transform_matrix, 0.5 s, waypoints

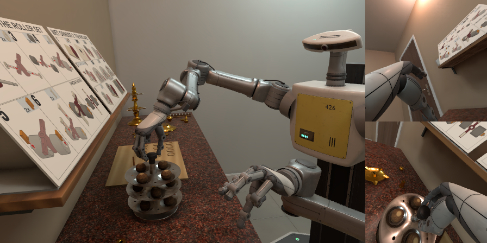R 732 -206 213, -1 -1 -100, 99 11 -1, 38, tips 14 23 134, 26 78 136, 6 78 135, -11 44 68. L 722 213 237, 89 2 -46, -44 -23 -87, 104, tips 9 10 133, 25 -111 135, 7 -113 136, -11 -44 71. Base. Camera 1027 575 558, -46 -85 -27, -87 49 -5
right matrix: -0.110 0.994 -0.006 0.732 0.994 0.110 -0.014 -0.206 -0.013 -0.008 -1.000 0.213; gripper: 0.038; thumb: 0.014 0.023 0.134; index: 0.026 0.078 0.136; middle: 0.006 0.078 0.135; ring: -0.011 0.044 0.068
left matrix: 0.125 -0.441 0.889 0.722 -0.973 -0.230 0.022 0.213 0.195 -0.867 -0.458 0.237; gripper: 0.104; thumb: 0.009 0.010 0.133; index: 0.025 -0.111 0.135; middle: 0.007 -0.113 0.136; ring: -0.011 -0.044 0.071
base: 0.000 0.000 0.000

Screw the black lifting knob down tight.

right matrix: -0.793 0.610 0.003 0.734 0.610 0.793 0.003 -0.208 -0.001 0.005 -1.000 0.214; gripper: 0.029; thumb: 0.015 0.027 0.135; index: 0.025 0.072 0.136; middle: 0.006 0.073 0.135; ring: -0.011 0.044 0.070
left matrix: 0.126 -0.441 0.889 0.722 -0.973 -0.229 0.024 0.213 0.193 -0.868 -0.458 0.237; index: 0.026 -0.113 0.135; middle: 0.006 -0.113 0.136
